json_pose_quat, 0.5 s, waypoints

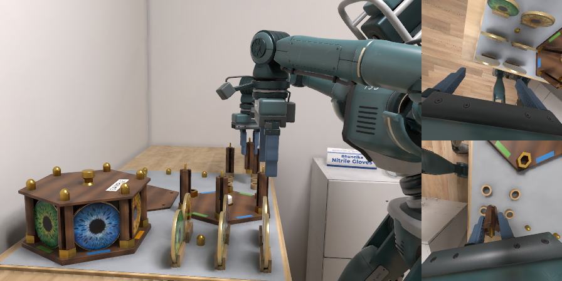R 385 -266 122, 0 0 -100, 95 31 0, 27. L 385 288 207, 0 0 -100, 0 -100 0, 110. Base. Camera 467 1045 373, 3 -99 -17, -100 -4 1
{"right": {"position": [0.385, -0.266, 0.122], "rotation": [0.000, -0.589, -0.808, 0.001], "gripper": 0.027}, "left": {"position": [0.385, 0.288, 0.207], "rotation": [0.000, -1.000, 0.000, 0.000], "gripper": 0.110}, "base": [0.000, 0.000, 0.000]}

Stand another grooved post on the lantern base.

{"right": {"position": [0.529, -0.119, 0.139], "rotation": [0.001, -0.539, -0.842, 0.001], "gripper": 0.000}}
